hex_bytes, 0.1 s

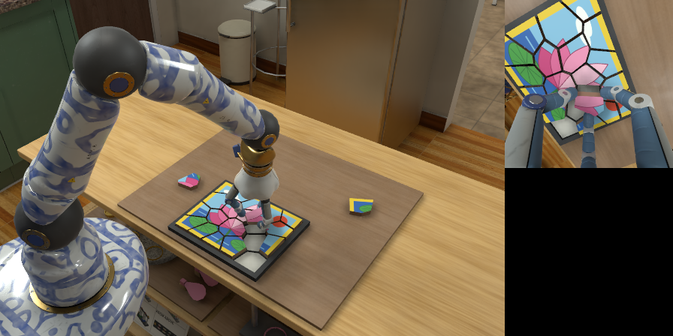R -7 764 800, -5 99 15, 100 5 -5, 42, tips 0 -28 146, 25 14 146, -26 15 146. Base. Camera 828, -1 62 78, 100 2 0

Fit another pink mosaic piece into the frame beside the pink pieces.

800800800800800800CF7800800800800800800800800800800800800
